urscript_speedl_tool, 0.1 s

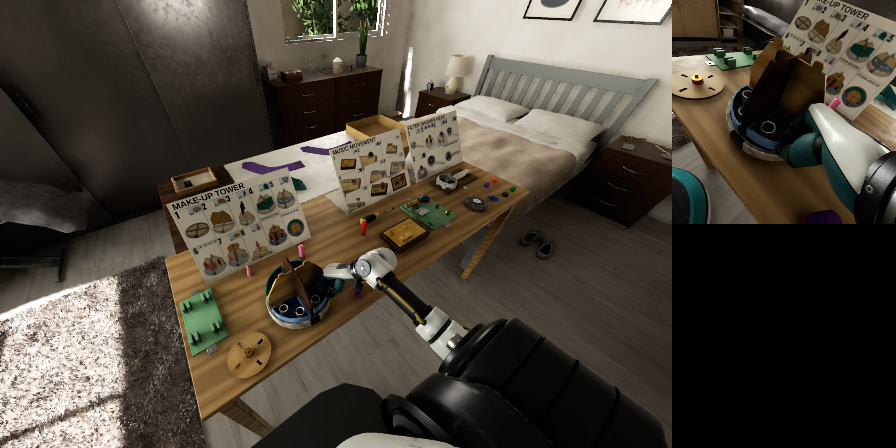R -28 688 407, -28 93 -23, -84 -13 52, 0, tips 16 41 124, 17 52 125, 7 45 63, -10 43 56, -22 41 51. Base. Head -34 43. Camera 741, 0 68 73, 100 0 0

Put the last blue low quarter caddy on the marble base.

speedl(in_tool([-0.001, 0.007, 0.006, 0.00, 0.00, 0.00]), a=5)
rq_move(255)
set_thumb([0.000, 0.000, 0.000])
set_index([0.000, 0.000, 0.000])
set_middle([0.000, 0.000, 0.000])
set_ring([0.000, 0.000, 0.000])
set_little([0.000, 0.000, 0.000])
set_base([0.000, 0.000, 0.00])
set_head([0.00, 0.00])
